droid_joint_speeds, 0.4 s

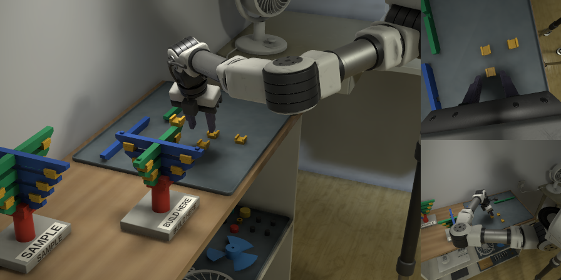R joints -47 87 100 108 78 68 55, 674 -138 72, -15 -34 -93, -92 39 0, 40. Torso joints 681. Base. Camera 647 1374 814, 0 -89 -46, -100 -1 1

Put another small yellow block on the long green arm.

[0.06, -0.07, 0.10, -0.04, 0.09, -0.08, -0.02, 0.64, 0.000, 0.000, 0.000, 0.000]
